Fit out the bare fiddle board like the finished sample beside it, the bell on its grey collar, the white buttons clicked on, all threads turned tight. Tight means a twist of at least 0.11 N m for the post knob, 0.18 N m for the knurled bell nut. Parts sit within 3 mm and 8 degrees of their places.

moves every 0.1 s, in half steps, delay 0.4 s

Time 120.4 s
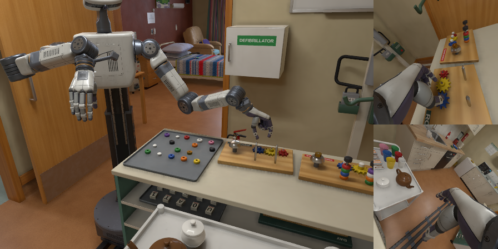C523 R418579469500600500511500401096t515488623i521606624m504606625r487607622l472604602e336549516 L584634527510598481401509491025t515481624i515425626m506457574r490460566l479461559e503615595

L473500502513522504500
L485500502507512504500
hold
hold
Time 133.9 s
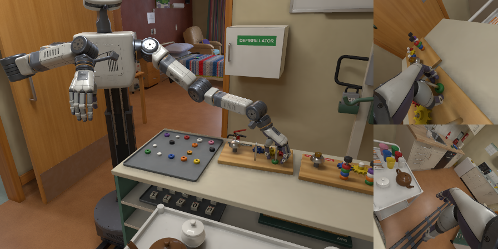C523 R418580469500600500511500401096t515488623i521606624m504606625r487607622l472604602e336549516 L594648504500600500416500554041t515480624i524422625m507425625r490459565l479461559e517593577

L411472516500508500500
L390510521500510503500
L382526521500512503500
L383528520501510501500
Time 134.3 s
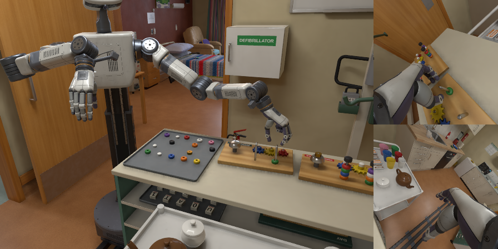C523 R418579469500600500511500401096t515488623i521606624m504606625r487607622l472604602e336549516 L591626504500600500416500554040t515480624i524425625m506426625r490460566l478461560e520592581

L382530521501510501500
L382530521501510501500
L383532523500510503500
L385530521500510503500
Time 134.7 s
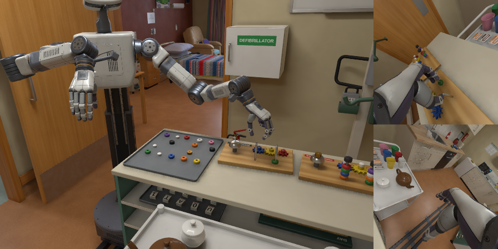C523 R418579469500600500511500401096t515488623i521606624m504606625r487607622l472604602e336549516 L571624508501600499419501559040t515481624i524426625m507426625r490460566l479461560e516603592

L383530520501512501500
L383528520501512501500
L385528521501510501500
L385528521500510503500
